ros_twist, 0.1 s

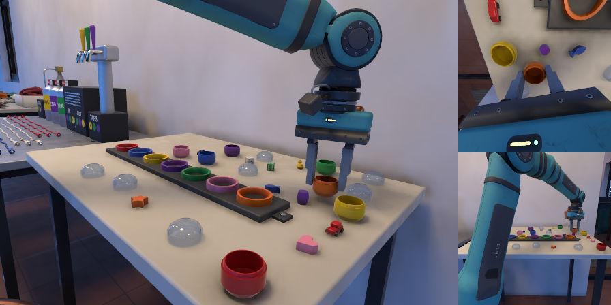R 481 -592 38, 0 0 -100, 0 100 0, 42. Camera 0 -680 191, 84 50 -23, 52 -86 4

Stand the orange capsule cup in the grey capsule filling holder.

twist: {linear: {x: -0.150, y: 0.142, z: 0.066}, angular: {x: 0.00, y: 0.00, z: 0.00}}
gripper: {position: 0.040}
